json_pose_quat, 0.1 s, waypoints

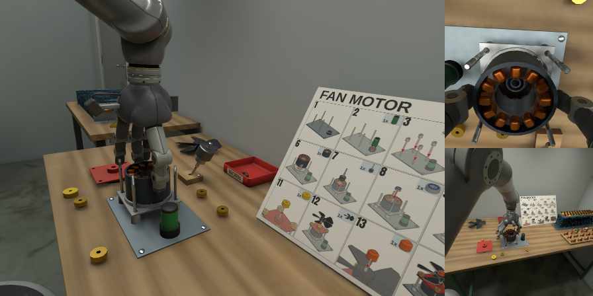R 449 -406 885, -1 2 -100, 13 99 2, 82, tips 0 -58 176, 30 94 176, 0 47 178, -30 95 177. Camera 223 -852 1111, 66 67 -33, 73 -69 5
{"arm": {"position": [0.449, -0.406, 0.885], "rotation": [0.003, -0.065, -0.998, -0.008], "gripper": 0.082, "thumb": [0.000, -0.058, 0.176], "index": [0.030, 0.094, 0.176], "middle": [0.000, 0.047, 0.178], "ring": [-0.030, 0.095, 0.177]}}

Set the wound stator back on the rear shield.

{"arm": {"position": [0.448, -0.406, 0.883], "rotation": [0.001, -0.073, -0.997, -0.009], "gripper": 0.068, "thumb": [0.000, -0.023, 0.171], "middle": [0.000, -0.002, 0.162]}}
